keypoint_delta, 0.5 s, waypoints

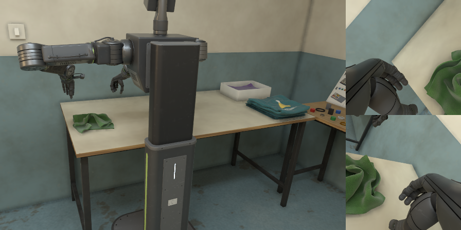R -291 474 1583, -3 100 5, -90 -4 43, 36, tips 12 15 104, 18 63 105, 3 63 105, -10 64 102, -23 65 92. L -515 475 1470, -2 100 5, 25 5 -97, 35, tips 12 -16 104, 18 -63 105, 3 -63 105, -10 -64 102, -23 -66 92. Base. Camera 658, 2 36 93, 100 -6 0

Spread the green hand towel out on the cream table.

R438550529502498495512503483t500503500i500498500m500498500r500497500l500498500 L485550569509498494503505478t500498500i500503500m500502500r500504500l500504500
